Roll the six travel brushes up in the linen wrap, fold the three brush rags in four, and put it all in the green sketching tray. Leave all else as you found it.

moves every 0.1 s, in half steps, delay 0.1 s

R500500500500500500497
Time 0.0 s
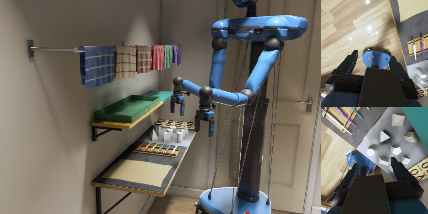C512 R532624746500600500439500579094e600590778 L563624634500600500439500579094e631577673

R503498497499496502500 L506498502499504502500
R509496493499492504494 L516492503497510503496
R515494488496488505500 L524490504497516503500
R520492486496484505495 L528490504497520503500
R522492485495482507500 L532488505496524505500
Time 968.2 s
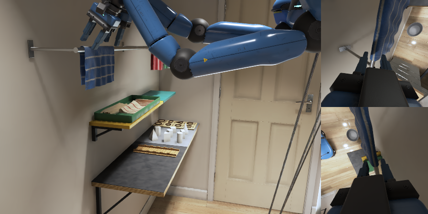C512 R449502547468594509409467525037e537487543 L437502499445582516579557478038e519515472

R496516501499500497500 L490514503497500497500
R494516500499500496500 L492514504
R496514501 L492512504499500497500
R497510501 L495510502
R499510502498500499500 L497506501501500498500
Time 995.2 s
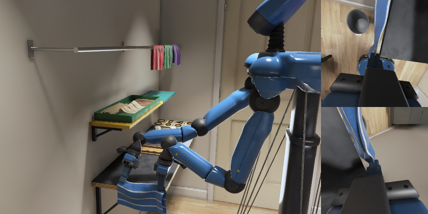C512 R455668572465581452478443420003e554607610 L502668559485599508527496596003e578639523

R505506527504502501500 L505506527500498500500
R506504525504500499500 L506504525
R506504525504500499500 L506504524
R506502525504500499500 L508504524
R508504526505500498500 L508502526
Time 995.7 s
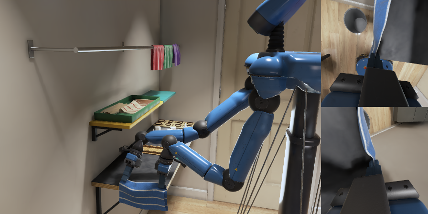C512 R456670580464582455477446419003e556611612 L503670566486599507527497596003e577639525

R508502526505500498500 L507502528
R508502526504500499500 L508502526
R510502527505500498500 L510502527
R509502529505500498500 L509502529
R511502529505498498500 L510500531500500500500
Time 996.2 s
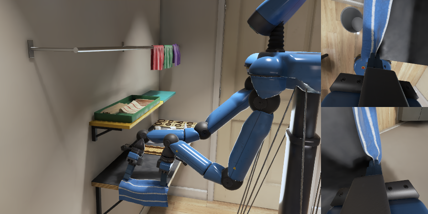C512 R459671587465584459477450417003e558613615 L505671574486599507527497596003e577638528

R513502530505498498500 L513500530
R511500529 L513502530498500499500
R511502529503500497500 L511502527
R511502527503500497500 L511500527
R511502527503500499500 L511500527499500502500
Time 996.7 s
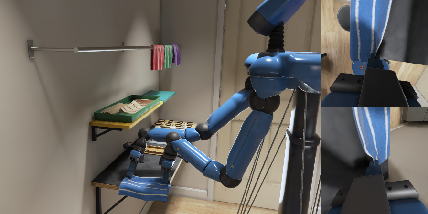C512 R461671595468587462476454415003e560615618 L509671582486599506527498596003e576637531

R510500527504500499500 L511500527497500501500
R511500527 L511502527497500501500
R511500527502500501500 L511502527499500504500
R511502527502500501500 L511500527499500504500
R512500526 L510498525497500503500
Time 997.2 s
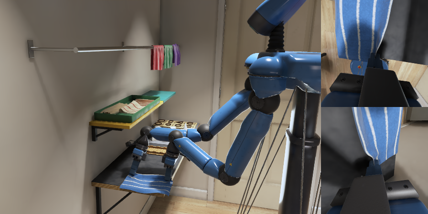C512 R465672603468588464476456414003e563618621 L512672590484599504527500596003e576637534

R511500523502502501500 L509500522
R508500520 L508500520499500504500
R507500517502500501500 L508500518499500504500
R506500513 L506500513
R504500508 L504500508
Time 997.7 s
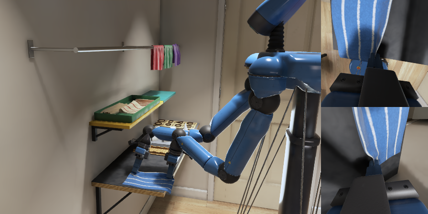C512 R467672609467588466476457413003e566620623 L514672596481598502527503596003e577636537

hold
hold
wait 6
R500500500500500500510 L500498500500500500510
R500500500500500500505 L500498500500500500505
R499498502502500501509 L499500502499500502509
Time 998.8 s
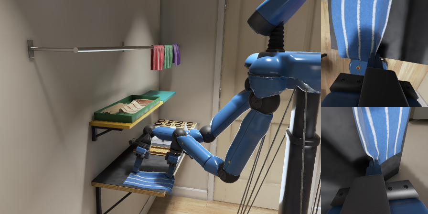C512 R467672610467588466476457413003e566620623 L514672597481598502527503596003e577636538

L499500502
R499498502500500500505 L499498502500500500505
L499498504
R501496504 L499496504
R504494508497502503500 L502494505
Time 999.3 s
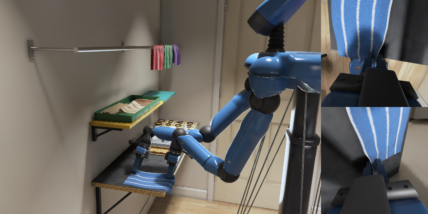C512 R467672611467588466476458413018e566620623 L514672598481598502527503596018e576635539

R507488509493504508500 L504490506
R509482512490506511500 L506484506
R510476514488508515503 L506480508500500500503
R512476513488510517500 L507478509
R514478509489510513504 L508480507500500500504
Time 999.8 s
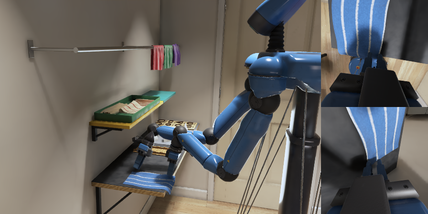C512 R469668614458583462476450417018e572625625 L515668599481598502527503596018e576635540

R513480507490510509500 L505482504
R513482505494510506506 L504486499
R515486501495510502500 L503490497500504500500
R516490497496510501500 L503492491497506501504
R517492495496512501500 L503490484497510503500
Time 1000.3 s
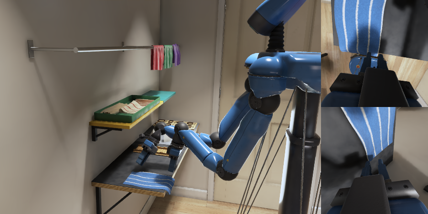C512 R473663615448576461472441424024e581630625 L517664600480598502528503596022e576635541

R518490496496514499504 L503492480496514505500
R521492495497514497500 L502492477495518507500
R521492495496514499500 L501492473495520509504
R523492495496514499500 L500492470495524509500
R525492496497516497504 L501492468494526511500
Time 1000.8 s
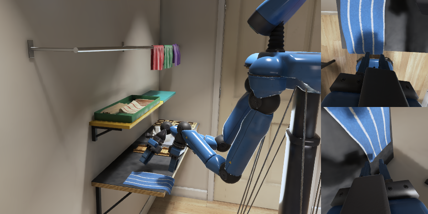C512 R478660614444575465462439431028e588634623 L517662594475597501541509591030e579636537

R525494494495516496500 L501492467494528511500
R527494495495516496500 L499494466492530510504
R527494495495518496500 L499494468492530512500
R528496493497518497504 L499494468493530513500
R528496493496518499500 L497496467493530513500
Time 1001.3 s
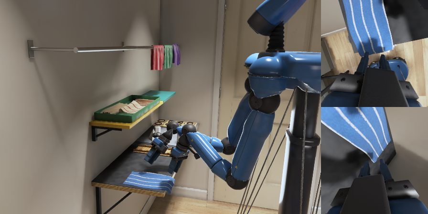C512 R485659613441575471450438440032e596637621 L517660585466594504563520575034e584639529

R530496494494518498500 L496496469491528514504
R530496494494518498500 L497496473491528514500
R528496493494518498504 L497496478492526512500
R528498493494518498500 L497496480492524510500
R530502494494518498503 L495498483493524513505
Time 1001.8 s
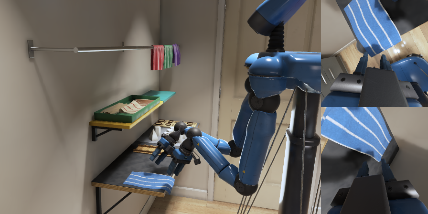C512 R493657611438575478439436453040e605640619 L516659577457590507578533553038e591641521

R531502492494520500500 L496502488493524514500
R532504488493522502503 L495504490491524514503
R533510484493526502500 L495506490490524516500
R534514482492528504503 L495510490490526517503
R536516481492530504500 L495514490489526519500
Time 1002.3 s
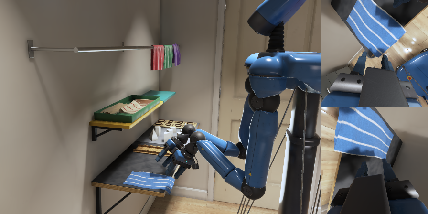C512 R502659608434574487431434471046e616641618 L515660574447584512583547531046e597642515

R537516479492530504503 L495516490487526519503
R536518477492530506500 L494516492487528519500
R535518479493530508503 L494516492489526519503
R533518480494530506500 L496516494489524519500
R531518479492528506500 L498514495490524517500
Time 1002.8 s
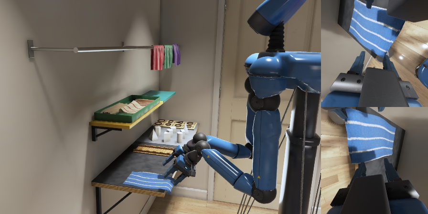C512 R512664602429570502430429497055e630642619 L513664571437575517577564503055e605641507

R528516482494524506500 L498514495490522516500
R524514485494520504505 L497512497493518514505
R519510488495516502500 L499510497494514511500
R512508491497510501500 L499506497495510507500
R505504498
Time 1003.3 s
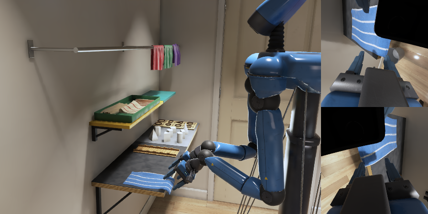C512 R520667598427567514435426516060e634641622 L512668570430568524566574483060e611640502

R502502501500502500500 L500500500
R500500500
hold
hold
hold
R499498502
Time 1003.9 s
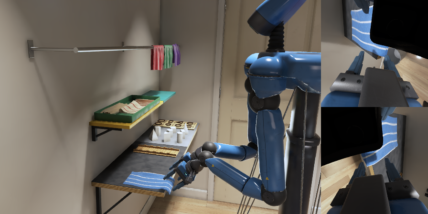C512 R520668597427567516435426518060e634641622 L512668570430567525564574481060e611640501

hold
hold
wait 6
R504506501501500504500 L504506501502500505500
R509514503500498511500 L509514505505500510500
R513518505502498513500 L514520507504502512500
